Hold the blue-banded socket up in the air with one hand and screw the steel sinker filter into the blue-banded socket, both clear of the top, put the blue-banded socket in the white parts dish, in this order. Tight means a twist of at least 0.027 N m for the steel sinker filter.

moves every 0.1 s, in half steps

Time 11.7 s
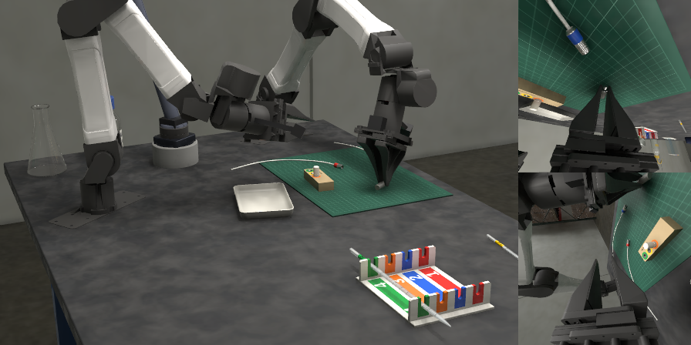C518 R523608662570529565485595473023 L556634652482589457579487440011

R507498504 L483450517496506504500
R514502511 L470434530492512508500
R520506525499496496500 L449430548486518514500
R524508535497496494500 L432434562483522517500
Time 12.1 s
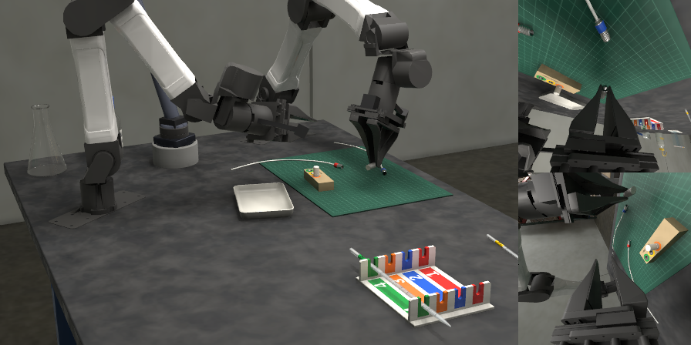C518 R525609664569529566486595473023 L552624657475586455576488436011

R524508533497496494500 L421438568480524520500
R520504523 L421448565479524518500
R514502514 L433460552482520516500
R510502507 L450474538486514511500
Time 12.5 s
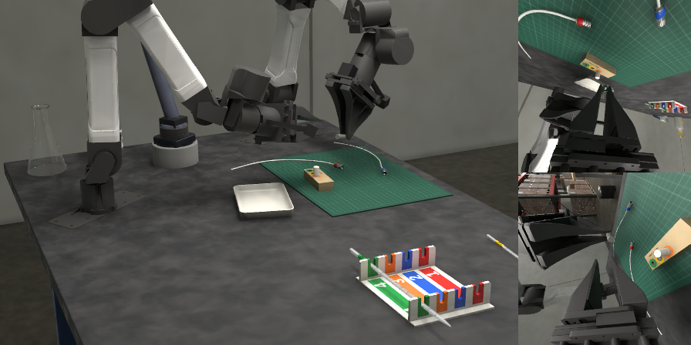C518 R528611669569529567488595472023 L538614669459576450567488427011

R507500504499500499500 L473486521492508506500
R504498501 L487494510
hold
hold
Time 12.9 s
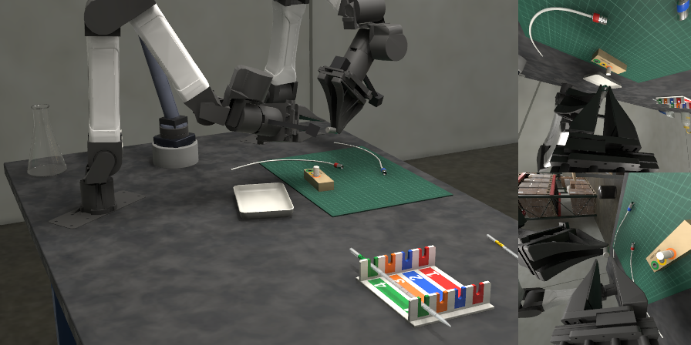C518 R529611670569528567489595471023 L535613672456574449565488425011

hold
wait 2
R506504500
R510506501
R516508504501502499500
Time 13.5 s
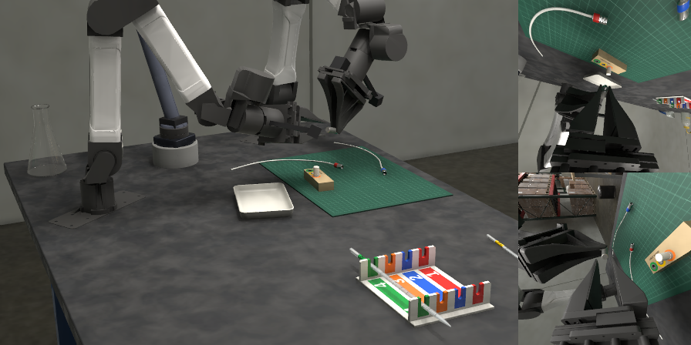C518 R530612670569529567488595471023 L535613672456574449565488425011

R520508509
R520508511
R518506513
R514504511
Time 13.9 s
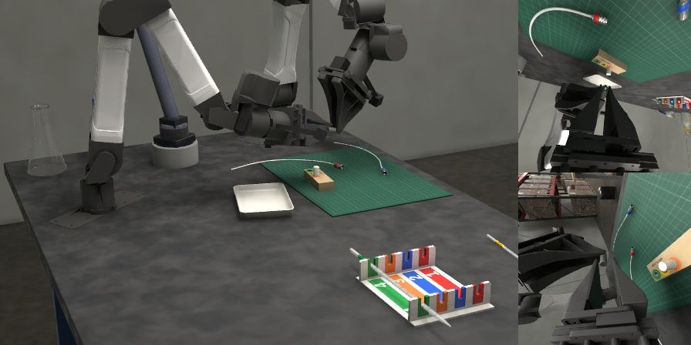C518 R533614672569528567488595472023 L535613672456574449565488425011

R511500509
R507498504
hold
hold
R501498501501500499486
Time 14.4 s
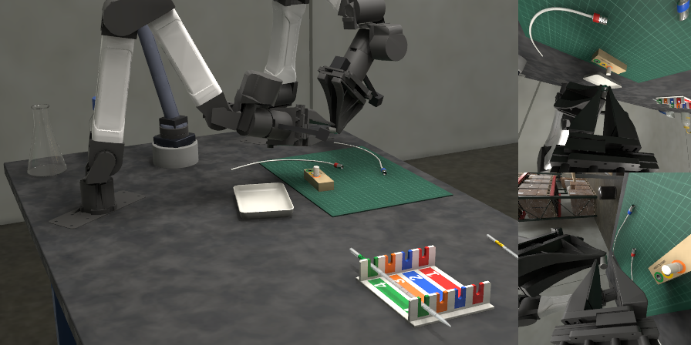C518 R534614673569528567489595472023 L535613672456574449565488425011

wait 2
R501502499501502501497
hold
R500500500501500501497
hold
R500502500
hold
L499496499499502501517
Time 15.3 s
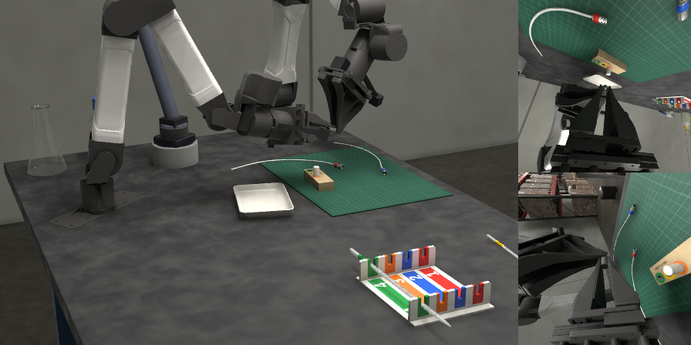C518 R534613673569527567489595472011 L535613672456574449565488425011

hold
hold
hold
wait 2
R489498491500500503500 L504504504499500501500
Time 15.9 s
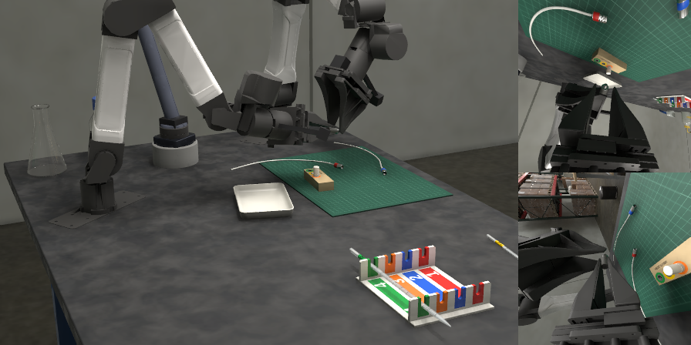C518 R534613672569527567489595472011 L535612672455573449565488425028

R476492479 L511510509500498500500
R460484466501500504500 L525518511507488499500
R455478460 L538522510514478497500
R459480467 L548530506521464496500
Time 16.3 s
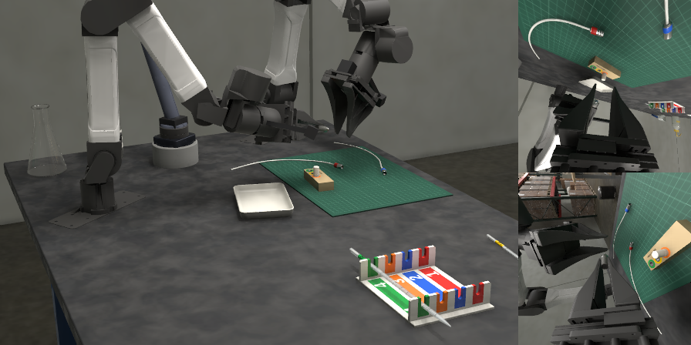C518 R527610666569528567487595473011 L540616674461577450572491431028

R470488479 L551532503524454493500
R483494489 L554532500525446492500
L554530500525442492500
L552526499521440493500
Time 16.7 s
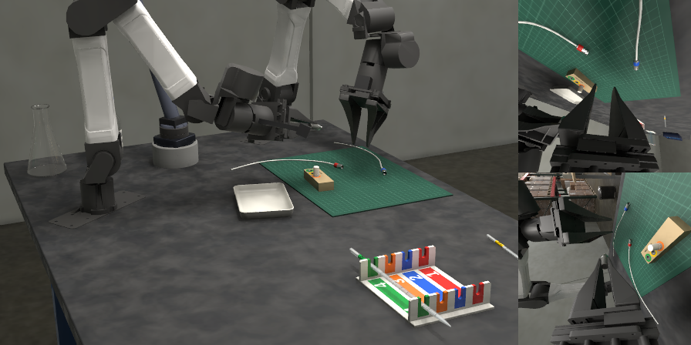C518 R525609664569528567487595473011 L549621674481586453591497458028

L551524497517440492500
L548522494513440490500
L547518493510442490500
L538514493506452492500
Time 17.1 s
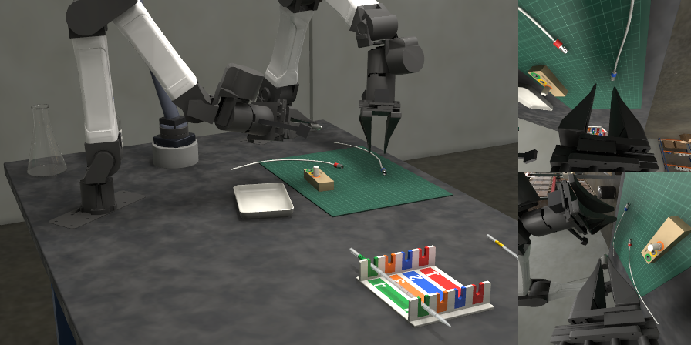C518 R525609664569528567487595473011 L558625674503591458600493493028

L528510494503464494500
L516506496
L507502496500490497500
L503500497
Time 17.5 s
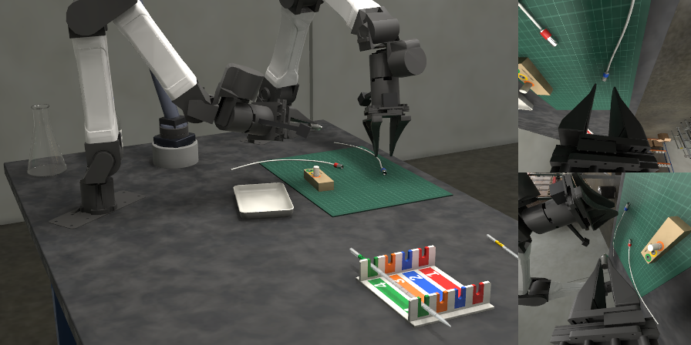C518 R525609664569528567487595473011 L560626673510591459599491505028

L501500499500498500500
hold
L501500499
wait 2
L500512503500504500500
L501524504501510501500
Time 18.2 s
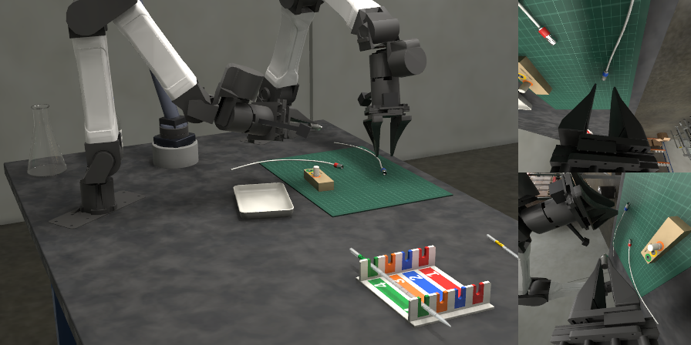C518 R525609664569528567487595473011 L561626673511591459599491505028

L500534503501512501500
L501536501501512501500
L501534501
L501528501
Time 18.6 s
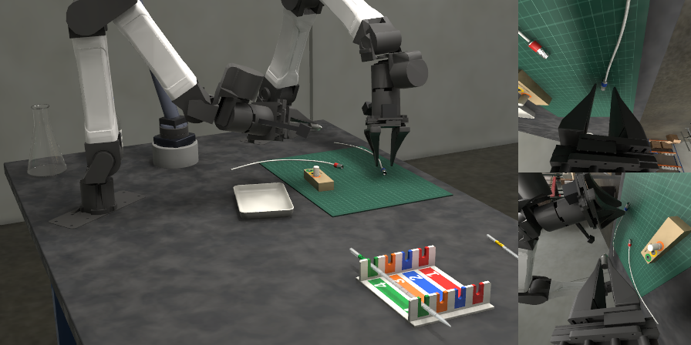C518 R525609664569528567487595473011 L561633674507591460600492499028

L500522500
L499516499
hold
L501506499
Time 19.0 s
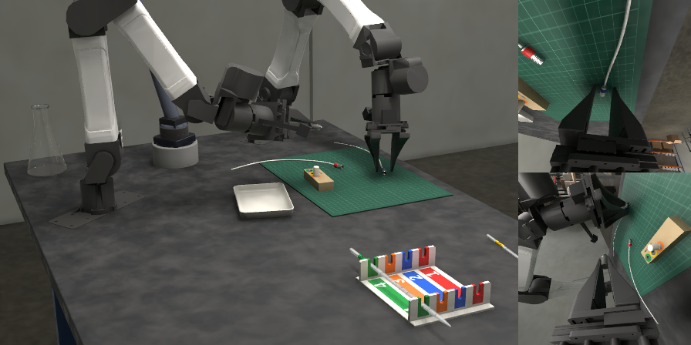C518 R525609664569528567487595473011 L561635674507591460600492498028

L501506499499502501472
hold
hold
hold
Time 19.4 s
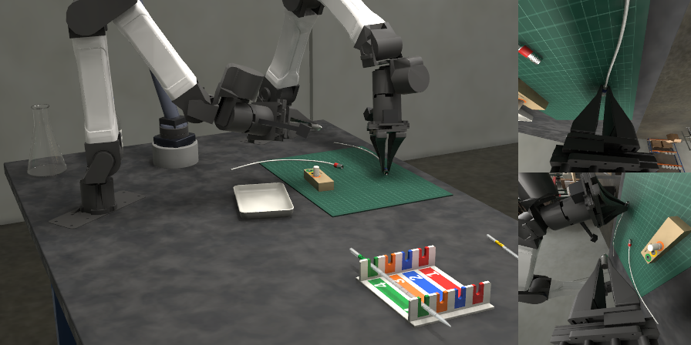C518 R525609664569528567487595473011 L561635674507591459600491498009

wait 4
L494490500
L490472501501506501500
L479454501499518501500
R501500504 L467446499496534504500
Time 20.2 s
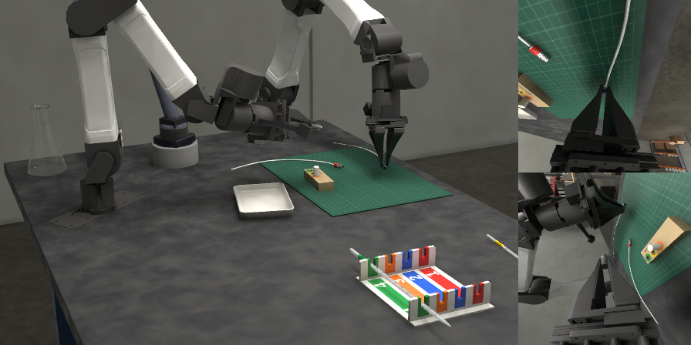C518 R525609664569528567487595473011 L560631674505591459599492494009

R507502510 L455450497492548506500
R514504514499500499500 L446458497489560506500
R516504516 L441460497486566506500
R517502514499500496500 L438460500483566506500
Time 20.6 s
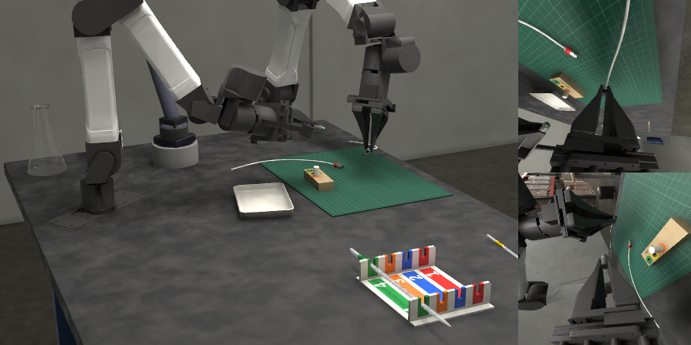C518 R526610667569529567487595472011 L551623673487588455592494461009

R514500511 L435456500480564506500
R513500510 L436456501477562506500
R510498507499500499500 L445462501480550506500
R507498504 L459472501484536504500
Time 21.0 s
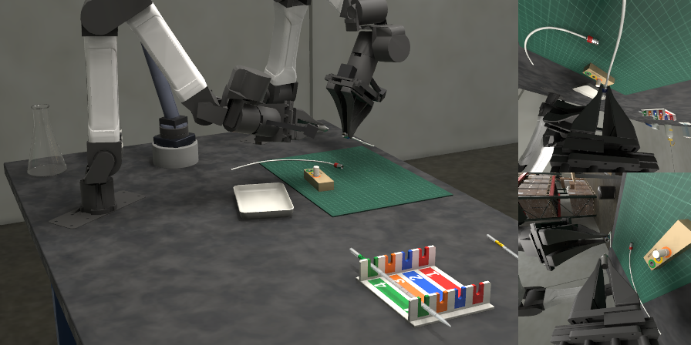C518 R528611668569529567488595472011 L540615674466582453571490430009

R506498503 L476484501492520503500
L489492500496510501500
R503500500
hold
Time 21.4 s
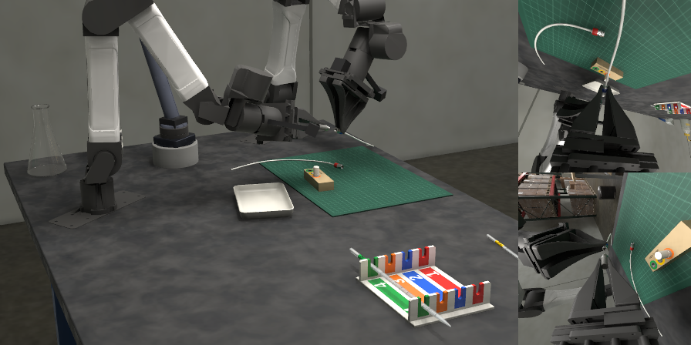C518 R529611669569529567488595471011 L537613674461580454565488425009

hold
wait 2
R503498500499500501500
R504496499494500506500
R506496500490500510500
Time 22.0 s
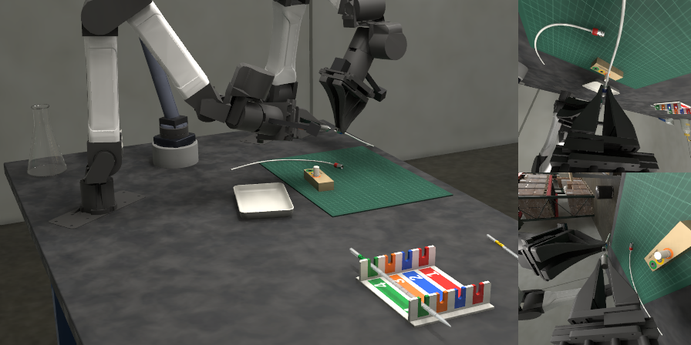C518 R529610669568532566486594470011 L537613674461580454565488425009

R508492500487500513500
R506494500487500513500
R503494500490500510500
R503496500
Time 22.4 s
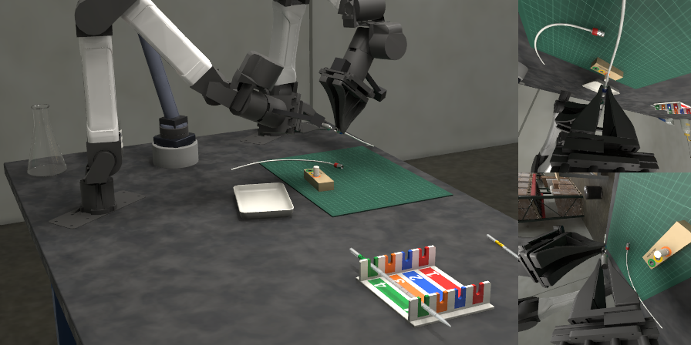C518 R530610669565541564478591464011 L537613674461580454565488425009

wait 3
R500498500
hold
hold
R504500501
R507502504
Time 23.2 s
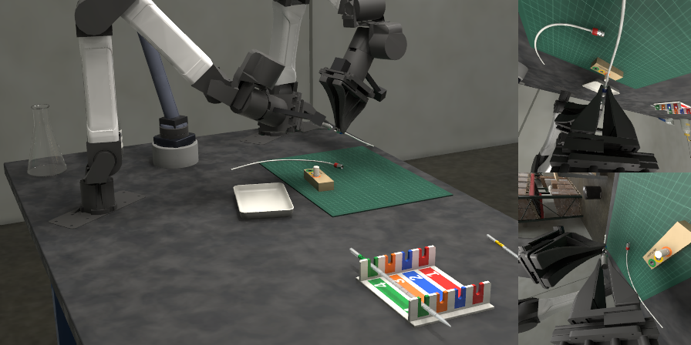C518 R530610669565542564478590463011 L537613674461580454565488425009

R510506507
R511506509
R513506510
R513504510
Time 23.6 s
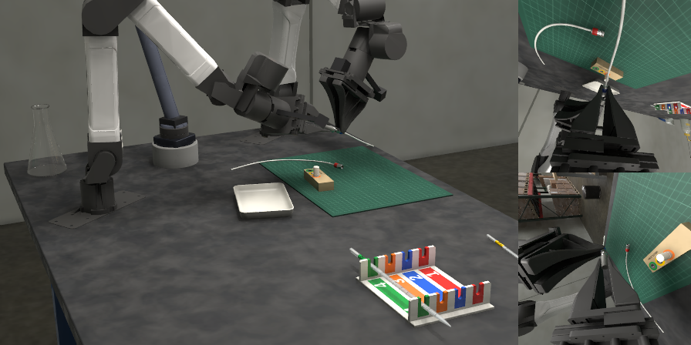C518 R532611671564542564478590463011 L537613674461580454565488425009

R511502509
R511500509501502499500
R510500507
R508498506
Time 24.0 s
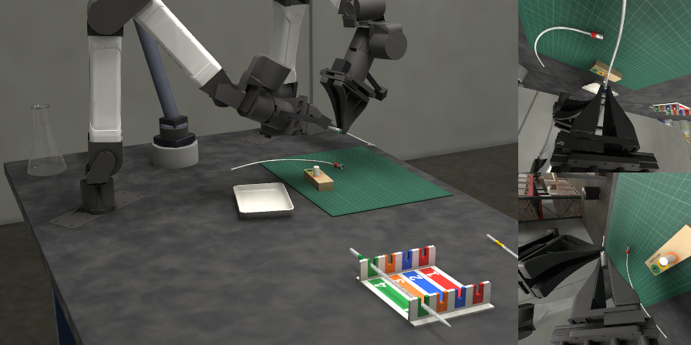C518 R533612672565542563477590463011 L538614674463581454565487425009

hold
hold
R503496503
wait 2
R501496501500500500500
R500496497
R497494497
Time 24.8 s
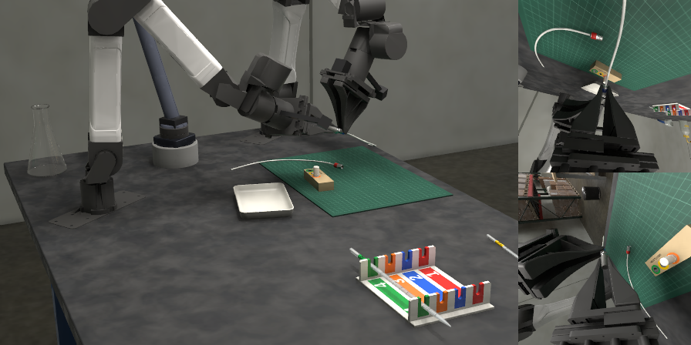C518 R534612672565542563477590463011 L538614674463581454565487425009

R497492497
R500496503500498500500
R504500507
R506500506501498499500
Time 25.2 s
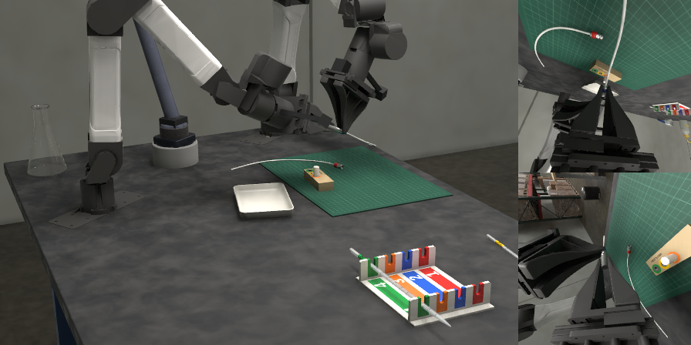C518 R534612672565543563477590463011 L538614674463581454565487425009

R506498506
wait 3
R503496503
hold
hold
R500498503532520530500
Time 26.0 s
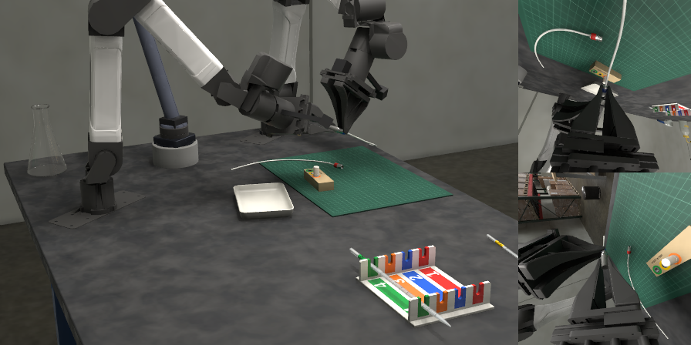C518 R534612672565542564477590463011 L538614674464581454565487425009

R499500501564542564500
R496504501583556586500
R496506499586556589500
R496506499588556591500
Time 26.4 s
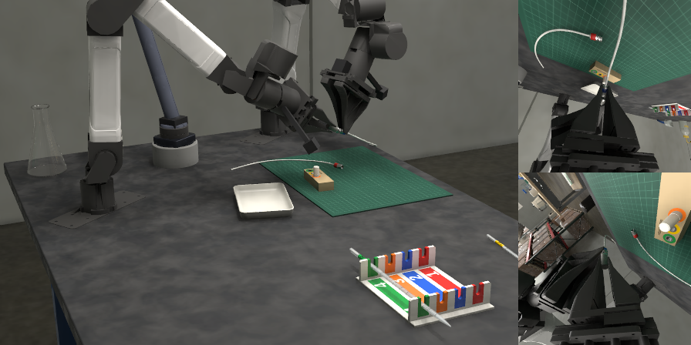C518 R534612672565541564435574518011 L538614674464581454565487425009

R494506503588556591500
R494506503588558593500
R494506500588558593500
R493506499588556593500
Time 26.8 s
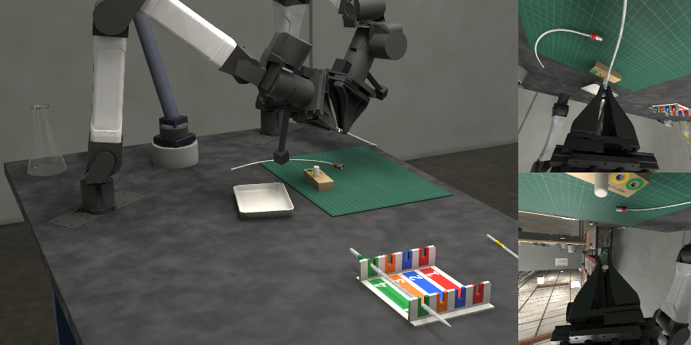C518 R534611672565541564428506569011 L538614675464581454565487425009

R493504499588556593500
R496500499589556592500
R499498499588556591500
R497496497589556589500
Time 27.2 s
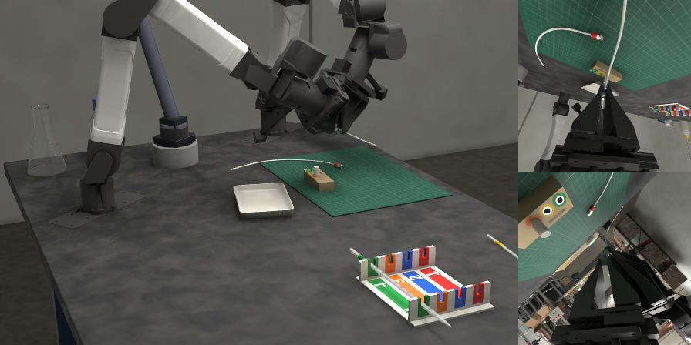C518 R533611672565541564474433570011 L538614674463581454565488425009

R496496496589556589500
R494496494589556589500
R494494494589556589500
R494492494588556588500
